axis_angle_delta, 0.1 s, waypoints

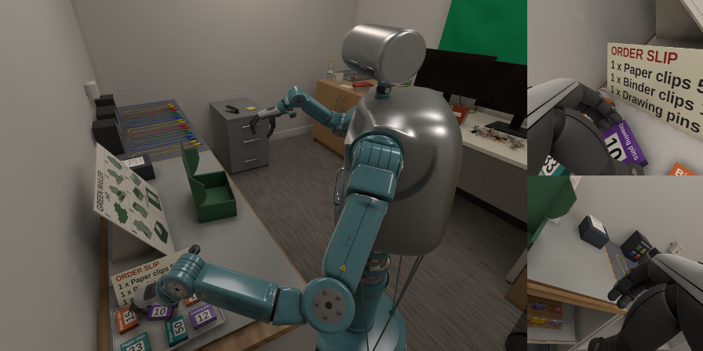R 535 -260 985, 25 7 -97, 94 24 26, 50, tips 14 14 124, 21 79 126, 4 79 125. L 515 518 836, 10 -22 -97, -91 -42 0, 54, tips 15 -12 124, 21 -81 125, 4 -81 125. Base. Camera 111 817 1493, 30 -79 -54, -94 -35 -1

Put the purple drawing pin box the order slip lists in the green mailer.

right position: 0.1 0.1 0.0; gripper: 5.0; thumb: 0.0 0.0 0.0; index: 0.1 0.1 0.0; middle: 0.0 0.0 0.0
left position: 0.0 0.0 0.0; gripper: 3.9; thumb: 0.0 -0.9 -0.1; index: 0.0 0.5 -0.1; middle: 0.0 0.3 0.0
base: 0.0 0.0 0.0
